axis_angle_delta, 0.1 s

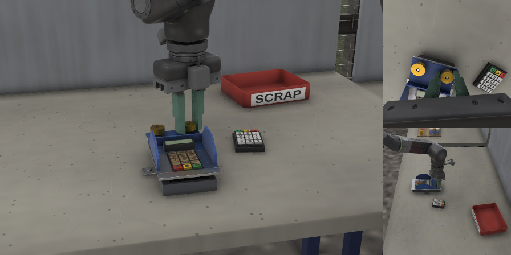R 601 24 53, 0 0 -100, -7 -100 0, 25. Base. Camera -78 519 390, 74 -55 -38, -60 -80 -1

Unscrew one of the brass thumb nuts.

position: 0.0 0.0 0.0; rotation: 0.00 0.02 1.00 2.8; gripper: 0.0
base: 0.0 0.0 0.0
